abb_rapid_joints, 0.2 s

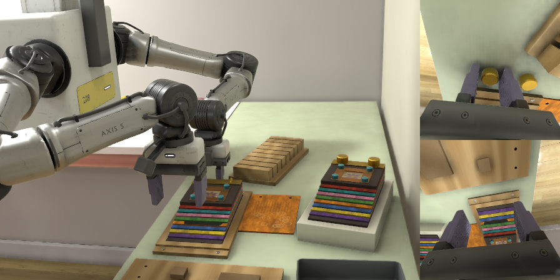R joints 52 72 -49 123 83 -99 -44, 407 -375 143, 0 0 -100, -100 0 0, 70. L joints 74 18 -99 115 71 -84 9, 370 -1 17, 0 0 -100, 100 1 0, 35. Torso joints 379. Base. Camera 690 -1206 524, -24 92 -30, 97 23 -6
T_ROB_R: MoveAbsJ [51.9,72.3,-49.5,122.6,82.7,-98.9,-44.1], vmax, fine, tool0;
T_ROB_R: g_MoveTo 70.0;
T_ROB_L: MoveAbsJ [74.2,18.3,-98.7,115.0,70.6,-84.4,9.3], vmax, fine, tool0;
T_ROB_L: g_MoveTo 34.5;
Set_torso [379.0];
Set_base [0.0,0.0,0.0];

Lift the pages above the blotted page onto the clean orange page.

T_ROB_R: MoveAbsJ [51.7,71.6,-49.8,122.9,82.2,-98.8,-43.3], vmax, fine, tool0;
T_ROB_L: MoveAbsJ [75.1,18.4,-97.8,115.8,71.9,-85.2,9.5], vmax, fine, tool0;
Set_base [0.2,0.0,0.0];
